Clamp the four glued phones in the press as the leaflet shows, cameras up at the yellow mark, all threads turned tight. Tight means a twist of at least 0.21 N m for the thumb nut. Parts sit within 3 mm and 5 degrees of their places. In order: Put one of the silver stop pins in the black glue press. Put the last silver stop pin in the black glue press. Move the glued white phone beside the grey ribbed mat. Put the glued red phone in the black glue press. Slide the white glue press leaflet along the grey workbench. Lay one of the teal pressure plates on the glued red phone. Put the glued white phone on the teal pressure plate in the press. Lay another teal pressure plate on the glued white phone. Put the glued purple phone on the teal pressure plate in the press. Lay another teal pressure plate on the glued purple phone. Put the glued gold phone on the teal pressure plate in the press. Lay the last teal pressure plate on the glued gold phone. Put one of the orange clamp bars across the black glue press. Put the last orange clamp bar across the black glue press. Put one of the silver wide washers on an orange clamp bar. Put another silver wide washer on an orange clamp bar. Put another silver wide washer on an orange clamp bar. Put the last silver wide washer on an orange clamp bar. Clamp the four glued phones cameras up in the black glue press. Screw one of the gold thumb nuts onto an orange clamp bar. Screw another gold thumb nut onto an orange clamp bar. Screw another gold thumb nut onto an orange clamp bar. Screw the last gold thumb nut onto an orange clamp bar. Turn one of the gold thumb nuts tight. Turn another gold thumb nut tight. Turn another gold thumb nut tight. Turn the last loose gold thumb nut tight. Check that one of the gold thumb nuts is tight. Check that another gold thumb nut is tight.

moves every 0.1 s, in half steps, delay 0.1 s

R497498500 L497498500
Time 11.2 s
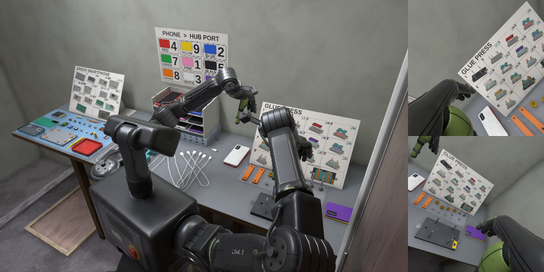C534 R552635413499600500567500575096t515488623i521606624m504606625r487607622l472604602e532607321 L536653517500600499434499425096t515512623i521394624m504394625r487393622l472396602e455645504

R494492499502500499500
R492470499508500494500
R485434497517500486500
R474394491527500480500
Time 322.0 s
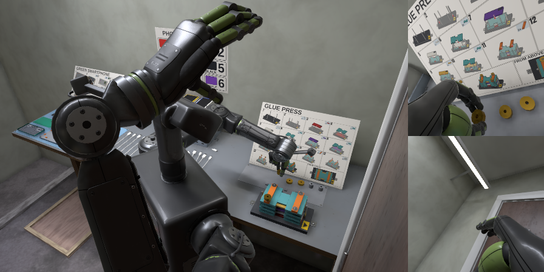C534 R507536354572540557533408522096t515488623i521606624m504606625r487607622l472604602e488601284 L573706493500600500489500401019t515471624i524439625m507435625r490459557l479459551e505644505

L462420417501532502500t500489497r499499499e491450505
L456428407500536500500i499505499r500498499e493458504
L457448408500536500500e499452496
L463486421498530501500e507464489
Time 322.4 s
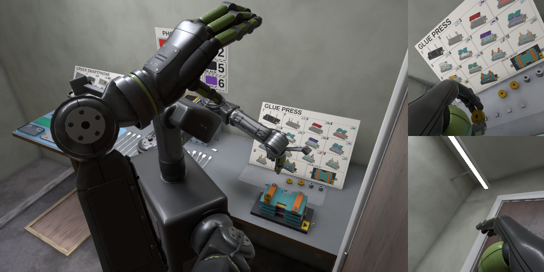C534 R507536354572539557533408522096t515488623i521606624m504606625r487607622l472604602e488601284 L564691475501600501465501406019t515471624i524439625m506435625r490457556l478458551e503633506

L475522445500522503500e511492488
L489534475e509514495
L496534495e506518498
L500518503498500501500e500510503
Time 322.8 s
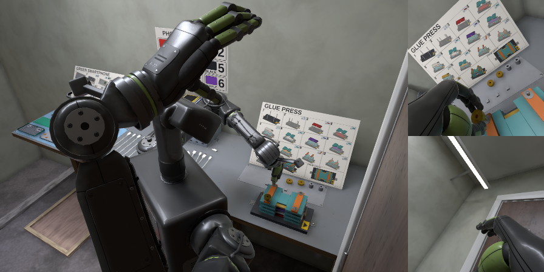C534 R507536354572539557533408522096t515488623i521606624m504606625r487607622l472604602e488601284 L561697467500600501456501410019t515471624i524439625m506435625r490457556l478458551e505634504

hold
hold
hold
L501500502
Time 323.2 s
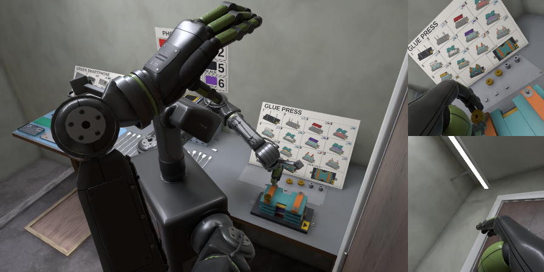C534 R507536354572539557533408522096t515488623i521606624m504606625r487607622l472604602e488601284 L561698467500600500455500410019t515471624i524439625m506435625r490457556l478458551e505634504

L501504502
L501504502500500497500
L501504502
L498504501500500500500
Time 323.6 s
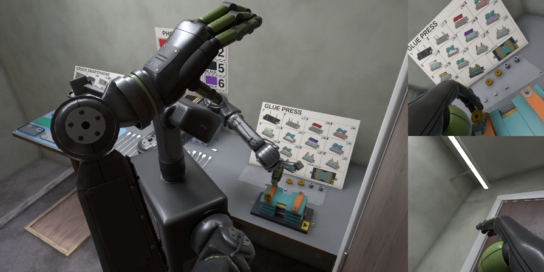C534 R507536354572539557533408522096t515488623i521606624m504606625r487607622l472604602e488601284 L561699467501600501456501410019t515471624i524439625m506435625r490457556l478458551e505635504

L498506501
L498508501
L498508501
L500504503
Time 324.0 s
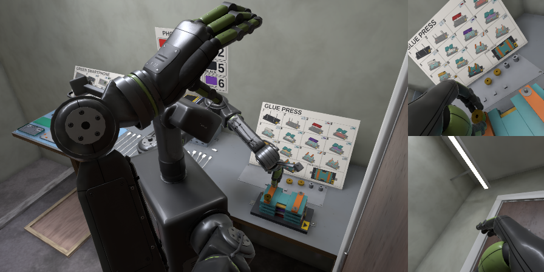C534 R507536354572539557533408522096t515488623i521606624m504606625r487607622l472604602e488601284 L561700467501600501456501410019t515471624i524439625m506435625r490457556l478458551e506636504

hold
Lt499489497
Lt499490498i499504499
Lt499496499i500502499m500503499
L497500503t500501500i500499500m500499500
L488500507498500501500t500502500i500497500m500497500
L475500513t500504500i500495500m500495500
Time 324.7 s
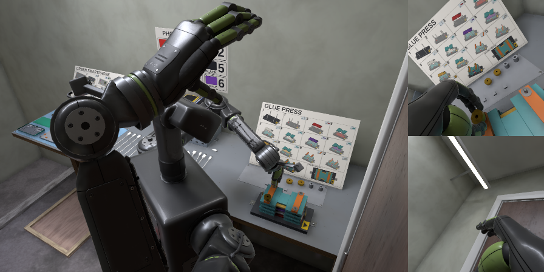C534 R507536354572539557533408522096t515488623i521606624m504606625r487607622l472604602e488601284 L561700467500600501455501410021t515472624i524438625m506434625r490457556l478458551e505636505

L465500511t500504500
L464498504m500498500
L490498485
L523498465m500501500
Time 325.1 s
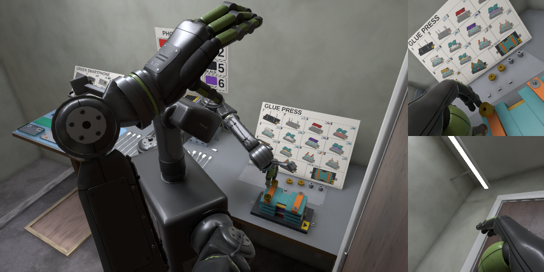C534 R507536354572539557533408522096t515488623i521606624m504606625r487607622l472604602e488601284 L555700469500600500456500410030t515476624i524433625m506430625r490457556l478458551e503636507

L550500463e545498460
L567500470i500508499
L550500497i499509498
L521498532i500502500m500506499
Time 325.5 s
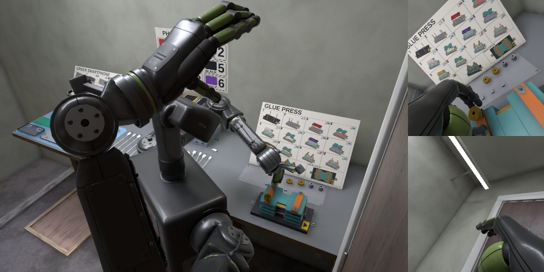C534 R507536354572540557533408522096t515488623i521606624m504606625r487607622l472604602e488601284 L565700463500600500456500410031t515477624i524433625m505429626r490457556l478458551e510636500

L484498550i500497500m500501500r500501502l500501501
L453498544r500502506l500502505
L442500518i500497500m501499500r500502505l500501504
L444502492t492495499l500501503e485496513
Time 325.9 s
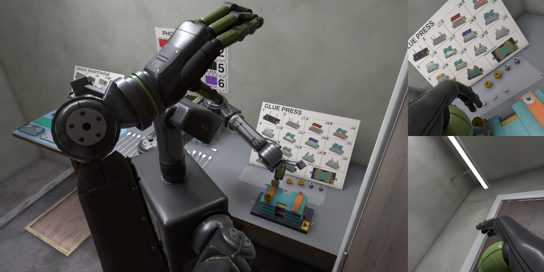C534 R507536354572539557533408522096t515488623i521606624m504606625r487607622l472604602e487601284 L560700471500600500455500411036t521483625i524431625m506431625r490459559l478460554e502636507

L477500470t495494499i500499500r500500502l501500502e514494488
L518498456t499498500r500500503
L549500462
L563500473i500506499r500500502l500500502
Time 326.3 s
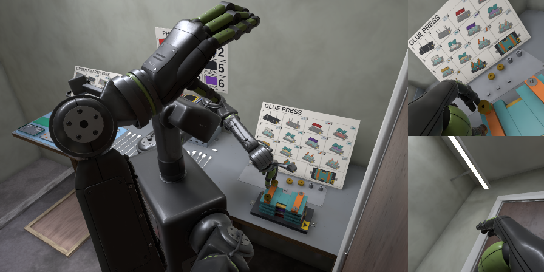C534 R506536354572539557533408522096t515488623i521606624m504606625r487607622l472604602e488601284 L558700465500600501456501410034t514476624i524423626m506430625r490459563l479460556e507636503

L550500500i500507499r500500502
L520500533i500502500m500506499
L484498550i500500501m500501500l500500501
L455498543r500501501e457490536
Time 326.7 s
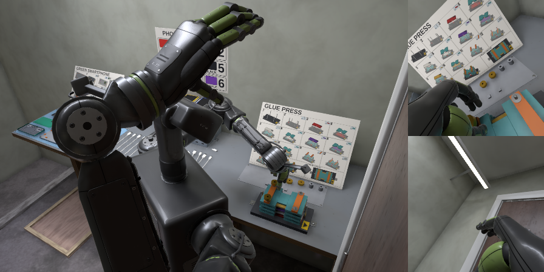C534 R507536353572539558533408522096t515488623i521606624m504606625r487607622l472604602e488601284 L566701468500600500456500410030t515476625i524431625m506431625r490459565l478460558e506637504

L442500518i500499500l500500501
L441500492t492495499
L477498470t495494499l501501501
L519500458t499499500
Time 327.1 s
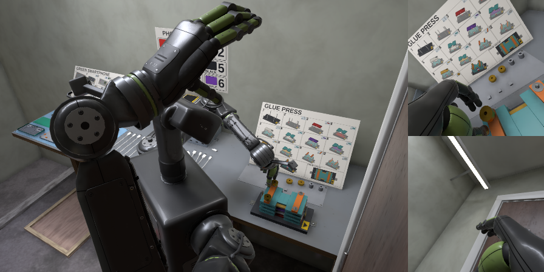C534 R506536354572539557533408522096t515488623i521606624m504606625r487607622l472604602e488601284 L555700469500600500456500410031t515477625i524430625m506431625r490460566l478460559e503636507

L550500463
L563500473t501501500i500506499
L550500500i500506499
L520500533i500502500m500505498e489492509
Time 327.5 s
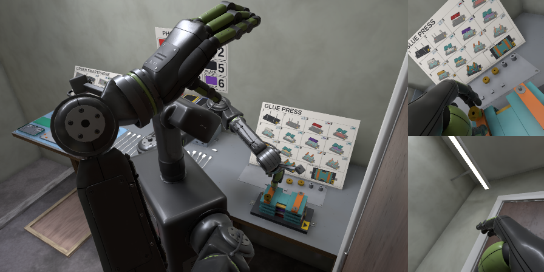C534 R507536354572540557533408522096t515488623i521606624m504606625r487607622l472604602e488601284 L565701463500600500456500410032t514476625i524430625m506428626r490460566l479461560e509637501

L483498548i500500501m500501499
L453498544i500499500
L443500519
L444500492t493494499
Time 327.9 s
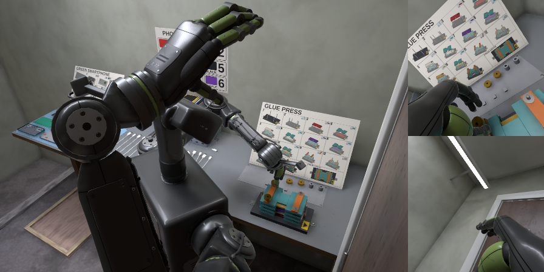C534 R507536353572539557533408522096t515488623i521606624m504606625r487607622l472604602e487601284 L560701471500600500455500411037t520483625i524430625m506430625r490460566l479461560e502636507

L477500467t496494499
L519500458t499498499
L550500463
L563500473t501501500i500506499e539500465
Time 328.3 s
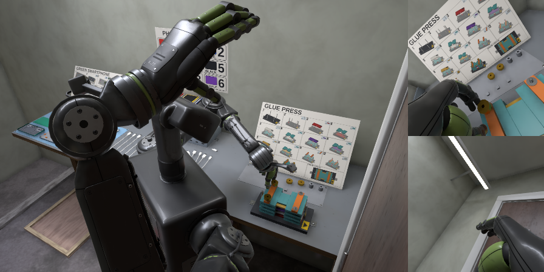C534 R506536354572539557533408522096t515488623i521606624m504606625r487607622l472604602e488601284 L558701466500600501456501410034t514476624i524424626m506430625r490460566l479461560e507637503

L548500499i500506500e517494483
L520500533i500501500m500506499
L484500550m500501500
L453496544
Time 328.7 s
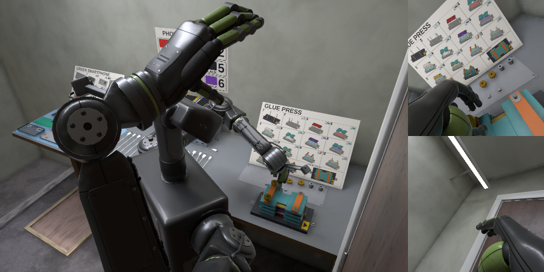C534 R508536353572539558533408522096t515488623i521606624m504606625r487607622l472604602e488601284 L566701468499600500456500410031t515477624i524431625m506431625r490460566l479461560e506636504

L442498518t499499500
L444500492t492494499
L479500468
L518500456t499498500e538496468
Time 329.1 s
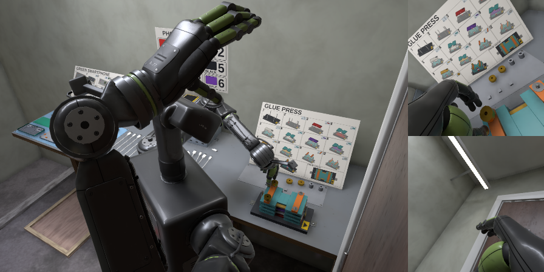C534 R506536354572539557533408522096t515488623i521606624m504606625r487607622l472604602e488601284 L555701469500600500456500410031t515477624i524430625m506430625r490460566l479461560e503637507

L549500465t501500500
L563500473
L548500499i500506499
L520500533i500502500m500505499
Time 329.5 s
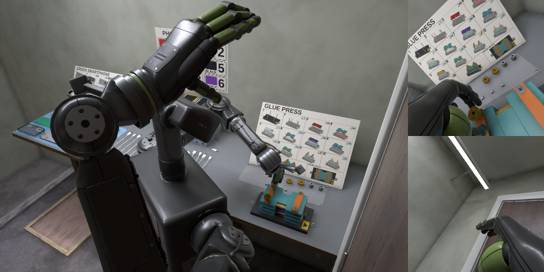C534 R507536354572540557533408522096t515488623i521606624m504606625r487607622l472604602e488601284 L565701463500600500456500410032t515476624i524430625m506428625r490460566l479461560e509636501

L484500550i500500501m500501500
L455498543i500499500
L442498518
L442500493t492495500e486494509
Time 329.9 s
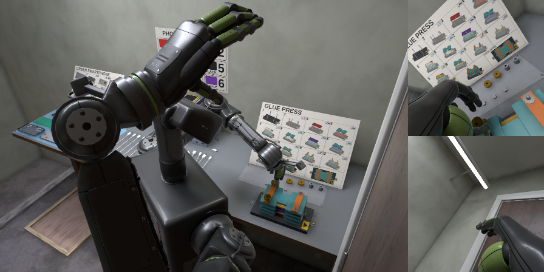C534 R507536354572539557533408522096t515488623i521606624m504606625r487607622l472604602e488601284 L561701471500600500455500411037t522482625i524430625m506430625r490460566l479461560e502637507

L477500470t494494499
L520500455t499498500
L550500463t501500500
L563500473t501501500i500506500
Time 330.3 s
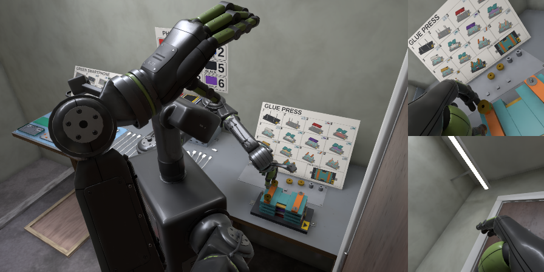C534 R506536354572539557533408522096t515488623i521606624m504606625r487607622l472604602e488601284 L558701465500600501456501410034t514475624i524423626m506429625r490460566l479461560e507637503

L550500500i500507500
L520500533i500502500m501505499
L483498548m500501500e466490531
L452498543i500499500
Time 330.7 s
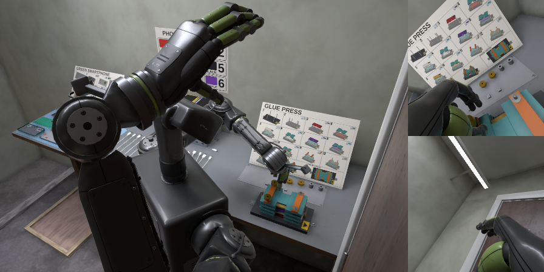C534 R507536353572539558533408522096t515488623i521606624m504606625r487607622l472604602e488601284 L566701468500600500456500410030t515476624i524432625m507430625r490460566l479461560e506636504

L442498518
L442502493t493495500
L477500470t496494500
L519500458t499498500
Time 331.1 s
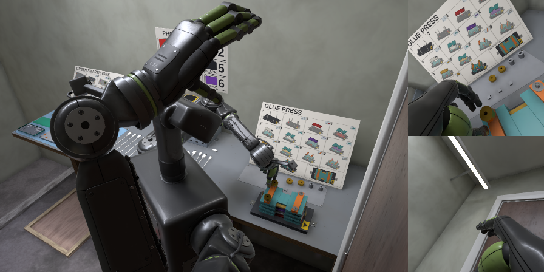C534 R506536354572539557533408522096t515488623i521606624m504606625r487607622l472604602e488601284 L555701469500600500456500410031t515477625i524431625m506430625r490460566l479461560e503636507

L530500464
L519500476t501501500
Li500509499
Li499509499m501505499
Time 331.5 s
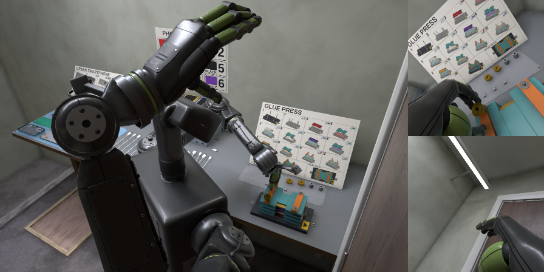C534 R507536354572540557533408522096t515488623i521606624m504606625r487607622l472604602e488601284 L559701465500600501457501410036t515476625i524424626m506425626r490460566l479461560e507637503

Li499510498m501507498
L502500490i499510498m501508498
L525500487i499511498
L547500484i499511498m501509498e523498478
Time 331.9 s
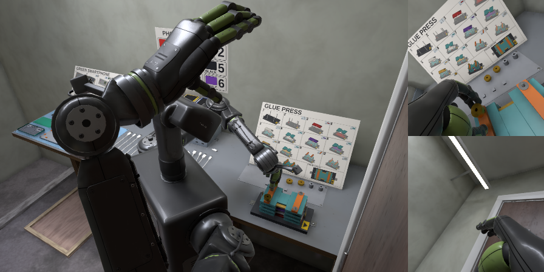C534 R507536355572540557533408522096t515488623i521606624m504606625r487607622l472604602e488601284 L560701465500600501456501410035t515476625i524428626m506426626r490460566l479461560e508637502

L539498506m501510498e509492489
L514498538i500497501m500508498
L477498550i500494501m499499500
L450498540m499496501
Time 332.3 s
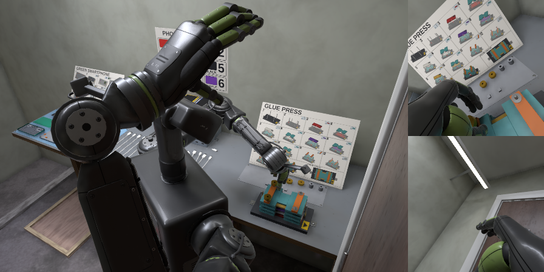C534 R507536353572539558533408522096t515488623i521606624m504606625r487607622l472604602e488601284 L566701468500600500456500410026t515476625i524435625m507435624r490460566l479461560e506636504

L441500513m500495501
L449502488t493493499m500497501
L486500465
L528500456t499499499e543496464
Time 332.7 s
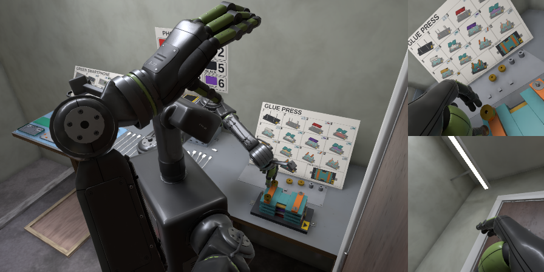C534 R506536354572539557533408522096t515488623i521606624m504606625r487607622l472604602e488601284 L555701469500600500456500410031t515477625i523431625m506430625r490460566l479461560e503637506

L554500465e545498460
L562500477t501501500e537502464
L544500505i500504500m501505499
L514498538i500501500
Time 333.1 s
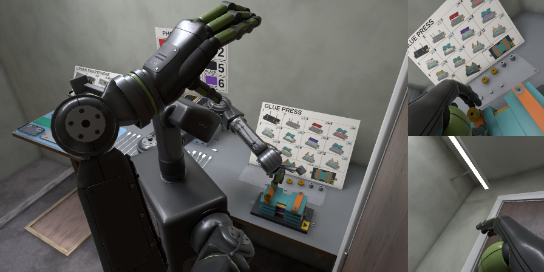C534 R507536354572540557533408522096t515488623i521606624m504606625r487607622l472604602e488601284 L565702463500600500456500410032t515476624i523430625m506429626r490460566l479461560e509637501

L477498550
L450498540
L441500513i500499500
L446500488t492494499
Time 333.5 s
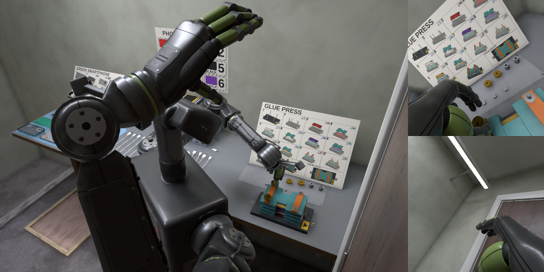C534 R507536354572539557533408522096t515488623i521606624m504606625r487607622l472604602e487601284 L560701471500600500455500410036t520482625i523431625m507431626r490460566l479461560e502637507

L485500466e520494483
L527500457t499499500
L554500465
L563500476t501500500i501507499
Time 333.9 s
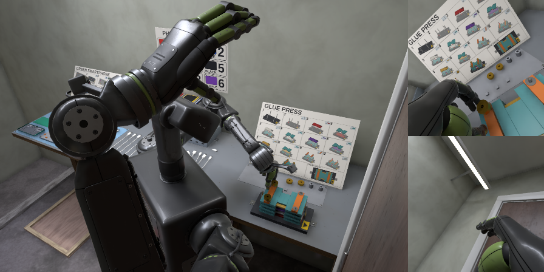C534 R506536354572539557533408522096t515488623i521606624m504606625r487607622l472604602e488601284 L558701465500600501456501410035t514476624i523424626m506429626r490460566l479461560e507636502

L546500506i500506499
L514500538i500501500
L476498549
L451498538
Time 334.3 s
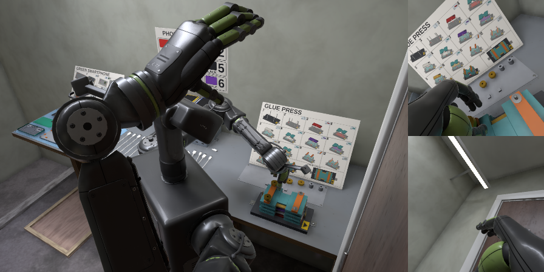C534 R507536353572539558533408522096t515488623i521606624m504606625r487607622l472604602e488601284 L566701468500600500456500410030t515476624i524431625m507431626r490460566l479461560e506637504

L464500510
L487504485t492495500e511496491
L502502480t493493499
L504500489t498497500
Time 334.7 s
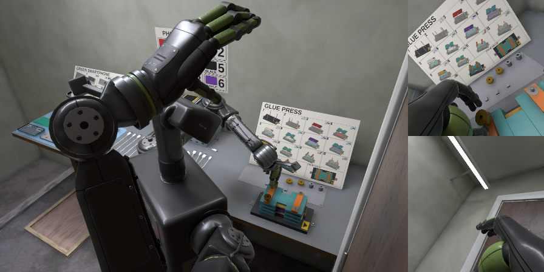C534 R506536354572539557533408522096t515488623i521606624m504606625r487607622l472604602e488601284 L560702468500600500455500410032t515477625i524431625m507431626r490460566l479461560e505636505

hold
Lt502501500
L498496504t501503500i500498500m500497500
L500478503t501503500
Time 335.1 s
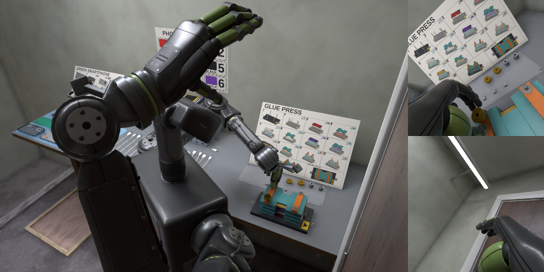C534 R507536354572539557533408522096t515488623i521606624m504606625r487607622l472604602e488601284 L560702467500600500456500410030t514476624i524430625m507431625r490460566l479461560e505636505

L500454503i500498500
L513440515500502500500
L530442535500504500500
L552482559500508500500
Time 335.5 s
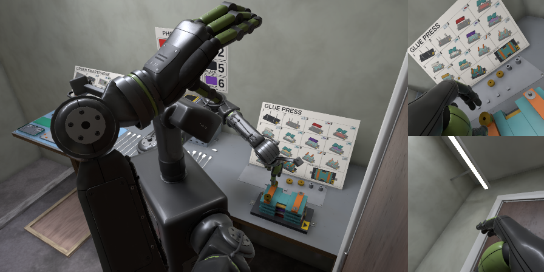C534 R507536354572539557533408522096t515488623i521606624m504606625r487607622l472604602e488601284 L562692470500600500455500411035t515478624i524428625m507428626r490460566l479461560e503631506

L567530577500512500500e489518512
L576558588500512500500e498530507
L575564586499512498500e506536501
L559574568500510497500e506540498
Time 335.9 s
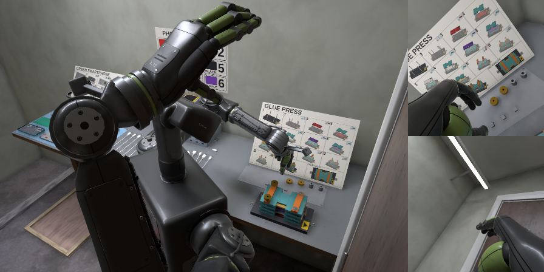C534 R507536354572539557533408522096t515488623i521606624m504606625r487607622l472604602e488601284 L577698486499600500448499415035t515478624i524428625m507428626r490460566l479461560e502636507

L538582546502506499500
L518572521502504499500
L505554506
L500532500
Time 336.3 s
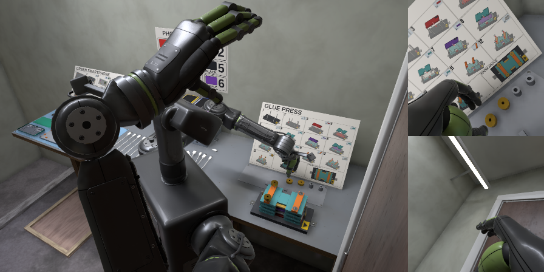C534 R507536354572540557533408522096t515488623i521606624m504606625r487607622l472604602e487602285 L584714494499600500444499417035t515478624i524428625m507428626r490460566l479461560e504645506

hold
hold
hold
L500514500
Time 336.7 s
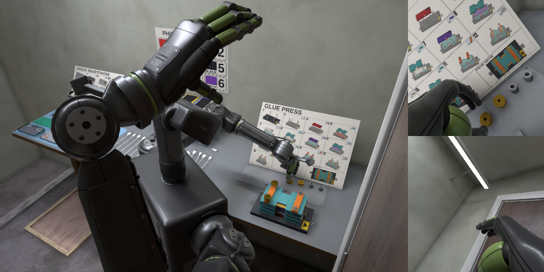C534 R507536354572539557533408522096t515488623i521606624m504606625r487607622l472604602e487602285 L584717494500600500444500417035t515478624i524428625m507428626r490460566l479461560e504646506

L502530499
L500536497
L499530498
L498516501
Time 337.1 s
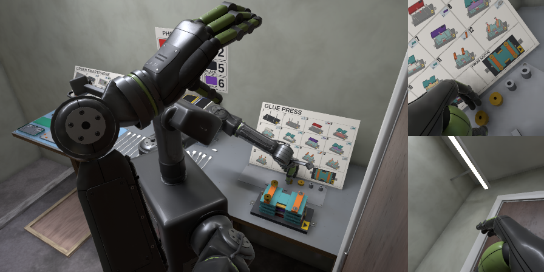C534 R507536354572539557533408522096t515488623i521606624m504606625r487607622l472604602e487602285 L584723494500600500444500417035t515478624i524428625m507428626r490460566l479461560e505650505

hold
hold
hold
Lt500494500i500505500m500506500
hold
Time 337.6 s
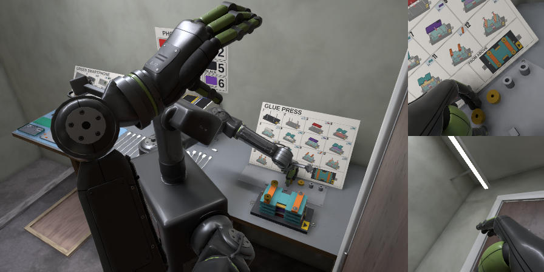C534 R507536354572539557533408522096t515488623i521606624m504606625r487607622l472604602e487602285 L584724494500600500444500417034t515477625i524429625m507429626r490460566l479461560e505650505

Lt500494500i500505500m500506500
Lt500495500i500505500m500506500
Lt500500499i500505500m500501500
L500500500t500501500i500505500
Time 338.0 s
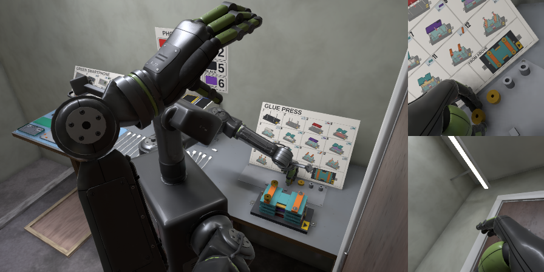C534 R507536354572539557533408522096t515488623i521606624m504606625r487607622l472604602e487602285 L584724494500600500444500417023t515473625i524436626m507434626r490460566l479461560e505650505

Lt500499500i500501500m500503499
Lt501493499i500501500m499505499
Lt501489498i499502499m499506498r500500497l500500498
Lt501491498m500504498
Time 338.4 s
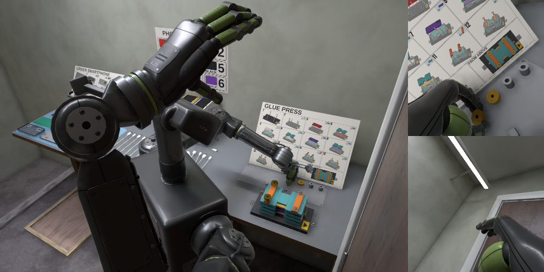C534 R507536354572539557533408522096t515488623i521606624m504606625r487607622l472604602e487602285 L584724494500600500444500417021t515472625i524437626m506435626r490460565l479461559e505650505

Lt500492498m500505498r500500497l501500497
Lt500491498i500503499m500506498r500500497l501500497
Lr500500497
Lr500500497l500500498
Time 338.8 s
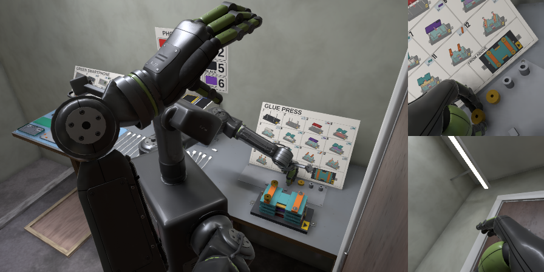C534 R507536354572539557533408522096t515488623i521606624m504606625r487607622l472604602e487602285 L584724494500600500444500417021t516472625i524437625m506435626r490460561l479461555e505650505

Lr500500497l500500498
L498488501l500499498
L498468501
L498444501t499490497i499503499r500499498l500499498
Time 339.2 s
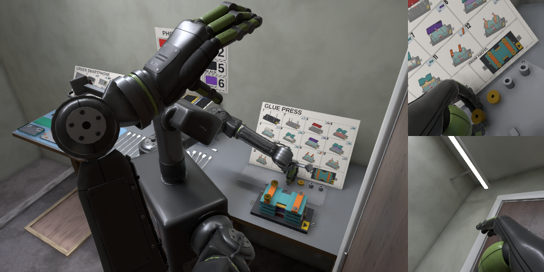C534 R507536354572540557533408522096t515488623i521606624m504606625r487607622l472604602e487602285 L584721494500600500444500417021t516472625i524437625m506435626r491460559l479460553e505649505

L500424500e494458508
L500416487l500499499e498452501
L497416466m500507498r499499499l500499499e503450495
L497430437
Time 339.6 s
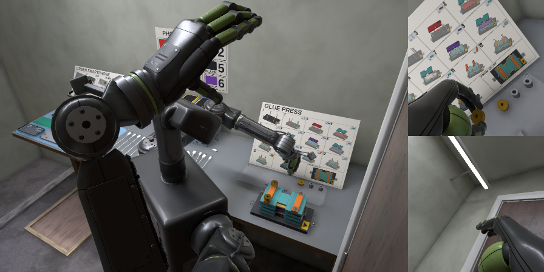C534 R507536354572539557533408522096t515488623i521606624m504606625r487607622l472604602e487602285 L584705490500600500444500417020t515471624i523437625m506435626r490459557l479459552e504640506

L498446410t500489497i500504499r499498499l500499499
L500458393m500508497
L500462391t500488497i499505499
L498474398r500499500e543482448
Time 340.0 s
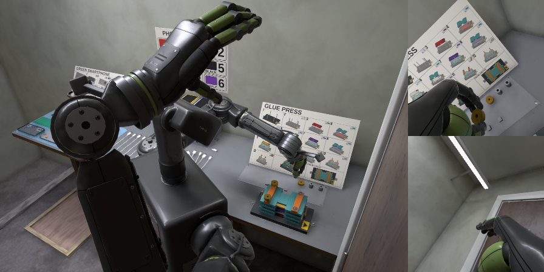C534 R507536354572540557533408522096t515488623i521606624m504606625r487607622l472604602e487602285 L584695469500600500444500417020t515471624i524438625m506435626r490458556l478458551e512635497

L498492410e540488448
L497510437
L498526470t500490498i500503499
L499526496t499492498m500506498
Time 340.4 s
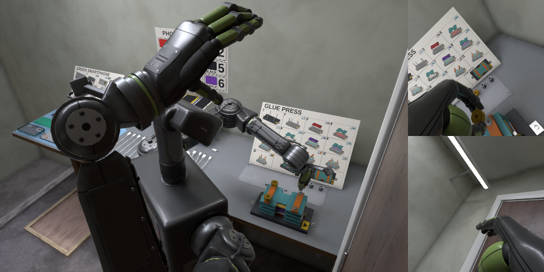C534 R507536353572539557533408522096t515488623i521606624m504606625r487607622l472604602e487602285 L584696455500600500444500417020t515471624i524438625m506435626r490457556l478458551e518635489

L498514504
Li499502499
Lt500491498
L500498500
